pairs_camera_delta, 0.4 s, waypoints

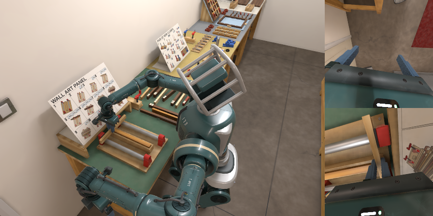R -305 129 1290, -1 73 68, -88 -33 34, 13. L -232 373 815, -1 73 68, 78 43 -45, 110. Base. Camera 1059, 1 -73 -68

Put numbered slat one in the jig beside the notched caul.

R: position x=+0 y=-2 z=-2 grip=+15 | L: position x=+0 y=+0 z=+0 | base forward=+0 left=+0 turn_left=+0.0
